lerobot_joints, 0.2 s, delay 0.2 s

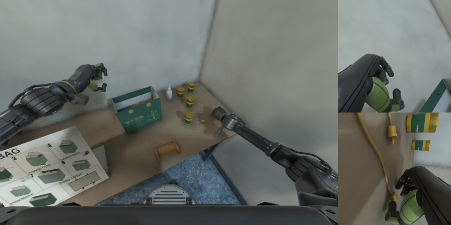R joints 33 47 -55 83 4 -36 6, 591 -354 787, 46 -56 -69, 77 64 -1, 16, tips 17 25 107, 17 69 108, 6 44 74, -10 40 66, -22 39 60. L joints 28 76 -25 127 27 -32 62, 521 269 1127, 66 -26 -71, -71 11 -70, 17, tips 17 -25 106, 17 -69 108, 6 -44 74, -10 -40 66, -21 -39 60. Torso joints 447. Base. Head 0 50. Camera 99 0 1412, 64 0 -77, 0 -100 0
{"right_j1.pos": 32.9, "right_j2.pos": 47.1, "right_j3.pos": -55.0, "right_j4.pos": 83.4, "right_j5.pos": 3.7, "right_j6.pos": -35.7, "right_j7.pos": 5.7, "right_grip.pos": 17, "right_thumb_x.pos": 16.8, "right_thumb_y.pos": 24.9, "right_thumb_z.pos": 106.5, "right_index_x.pos": 17.0, "right_index_y.pos": 68.9, "right_index_z.pos": 107.7, "right_middle_x.pos": 6.3, "right_middle_y.pos": 43.6, "right_middle_z.pos": 74.3, "right_ring_x.pos": -9.9, "right_ring_y.pos": 40.3, "right_ring_z.pos": 66.1, "right_little_x.pos": -21.5, "right_little_y.pos": 39.1, "right_little_z.pos": 59.6, "left_j1.pos": 28.0, "left_j2.pos": 76.4, "left_j3.pos": -24.7, "left_j4.pos": 126.9, "left_j5.pos": 27.1, "left_j6.pos": -32.0, "left_j7.pos": 61.5, "left_grip.pos": 18, "left_thumb_x.pos": 16.8, "left_thumb_y.pos": -24.6, "left_thumb_z.pos": 106.4, "left_index_x.pos": 17.0, "left_index_y.pos": -69.2, "left_index_z.pos": 107.5, "left_middle_x.pos": 6.0, "left_middle_y.pos": -43.8, "left_middle_z.pos": 73.9, "left_ring_x.pos": -10.0, "left_ring_y.pos": -40.0, "left_ring_z.pos": 65.9, "left_little_x.pos": -21.3, "left_little_y.pos": -38.6, "left_little_z.pos": 59.9, "t1.pos": 447.0, "forward.pos": 0.0, "left.pos": 0.0, "turn_left.pos": 0.0, "pan.pos": -0.1, "tilt.pos": 49.9}

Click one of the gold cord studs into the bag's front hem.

{"right_j1.pos": 32.2, "right_j2.pos": 46.3, "right_j3.pos": -54.4, "right_j4.pos": 82.2, "right_j5.pos": 2.2, "right_j6.pos": -34.9, "right_j7.pos": 6.4, "right_grip.pos": 17, "right_thumb_x.pos": 16.9, "right_thumb_y.pos": 24.7, "right_thumb_z.pos": 106.6, "right_index_x.pos": 16.3, "right_index_y.pos": 68.9, "right_index_z.pos": 107.7, "right_middle_x.pos": 6.3, "right_middle_y.pos": 43.5, "right_middle_z.pos": 74.2, "right_ring_x.pos": -10.3, "right_ring_y.pos": 40.2, "right_ring_z.pos": 66.5, "right_little_x.pos": -21.3, "right_little_y.pos": 39.1, "right_little_z.pos": 59.9, "left_j1.pos": 28.1, "left_j2.pos": 76.4, "left_j3.pos": -24.7, "left_j4.pos": 126.9, "left_j5.pos": 27.2, "left_j6.pos": -32.0, "left_j7.pos": 61.5, "left_grip.pos": 18, "left_thumb_x.pos": 16.7, "left_thumb_y.pos": -24.5, "left_thumb_z.pos": 106.4, "left_index_x.pos": 17.6, "left_index_y.pos": -69.1, "left_index_z.pos": 107.7, "left_middle_x.pos": 5.8, "left_middle_y.pos": -44.0, "left_middle_z.pos": 73.2, "left_ring_x.pos": -10.0, "left_ring_y.pos": -40.0, "left_ring_z.pos": 65.8, "left_little_x.pos": -21.1, "left_little_y.pos": -38.6, "left_little_z.pos": 60.0, "t1.pos": 447.0, "forward.pos": 0.0, "left.pos": 0.0, "turn_left.pos": 0.0, "pan.pos": 0.0, "tilt.pos": 49.9}
